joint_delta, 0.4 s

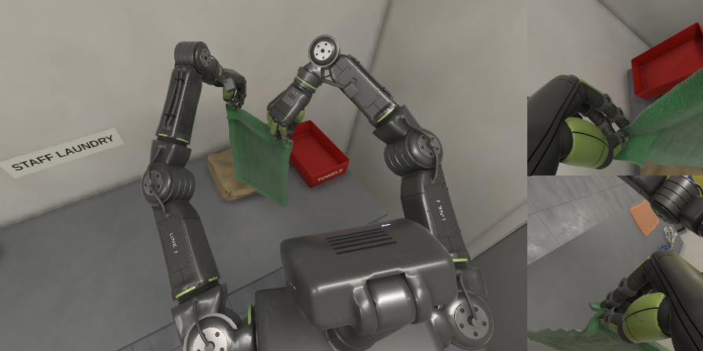R joints 114 4 -77 43 134 -101 -74, 482 34 500, 12 10 -99, -61 79 1, 0, tips 16 38 125, 22 51 126, 4 51 126, -13 47 122, -27 48 109. L joints 110 20 -64 42 87 -87 -27, 642 167 505, 14 9 -99, -66 75 -2, 0, tips 19 -44 122, 24 -59 126, 4 -53 125, -13 -50 122, -28 -51 109. Torso joints 464. Base. Camera -38 117 973, 64 -2 -77, -9 -100 -4

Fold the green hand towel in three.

Rt504535482i497479490m501490495r500500500 L500500500500500500499500t500477488i495519491m500507496r500500500l500500500
